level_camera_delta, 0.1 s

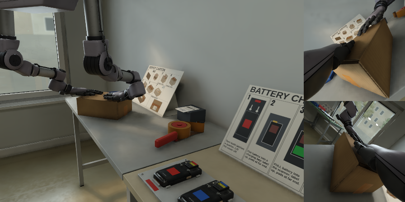R -213 374 1215, -30 90 31, -69 -43 59, 29, tips 56 104 74, 30 143 97, 5 152 103, -20 143 100, -44 122 85. L -397 379 1315, 41 90 13, -84 43 -34, 29, tips 55 -104 74, 30 -142 99, 5 -154 101, -20 -145 97, -44 -122 85. Base. Camera 434, 0 26 96, 100 -1 0

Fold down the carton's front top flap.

R501484492495500500497t501501500i500499500m500494506r500501498l500500500 L498510499504500500497t501500500i499507507m500500500r500501500l500500501 B500500500
